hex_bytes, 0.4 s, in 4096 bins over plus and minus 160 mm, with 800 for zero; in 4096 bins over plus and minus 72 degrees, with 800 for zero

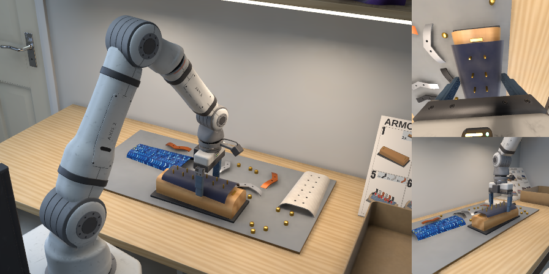R 16 818 1238, -4 100 1, -46 0 -89, 97. Camera 896, 1 47 88, 100 -1 0

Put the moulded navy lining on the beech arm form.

8107FE87F80080080038A
